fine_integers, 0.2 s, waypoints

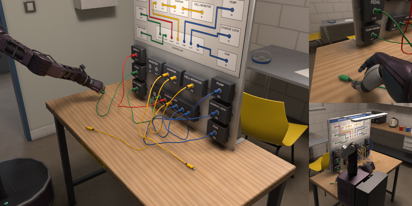R 538 -335 852, 47 45 -76, 61 -78 -9, 15, tips 13 20 105, 13 59 106, 6 36 62, -8 34 55, -18 33 50. Base. Camera -304 -1744 1568, 60 66 -45, 74 -67 0
53756,-33541,85160,-25566,-8362,-8984,1543,1270,1965,10451,1279,5901,10564,550,3636,6245,-840,3408,5545,-1753,3273,4995,0,0,0

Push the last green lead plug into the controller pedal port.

54845,-32780,84465,-25588,-8328,-8984,1634,1287,1914,10448,1273,5913,10542,518,3652,6234,-848,3425,5521,-1763,3277,4878,18,4,13
